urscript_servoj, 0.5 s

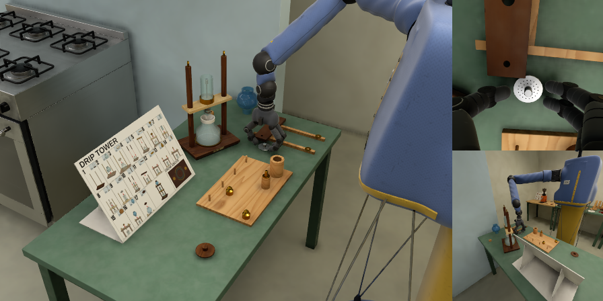R joints 87 51 -122 107 -58 -12 -35, 636 -349 18, -1 0 -100, -100 2 1, 55, tips 0 -40 164, 15 38 165, -15 38 165. Torso joints 747. Base. Camera 11 1191 1136, 38 -73 -57, -89 -46 0
servoj([1.5105, 0.8868, -2.1237, 1.8757, -1.0150, -0.2069, -0.6041])
rq_move(162)
set_thumb([0.000, -0.040, 0.164])
set_index([0.015, 0.038, 0.165])
set_middle([-0.015, 0.038, 0.165])
set_torso([0.747])
set_base([0.000, 0.000, 0.0000])

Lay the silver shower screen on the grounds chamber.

servoj([1.5031, 0.8864, -2.1239, 1.8717, -1.0077, -0.2128, -0.6078])
rq_move(161)
set_index([0.015, 0.038, 0.166])
set_middle([-0.015, 0.039, 0.165])
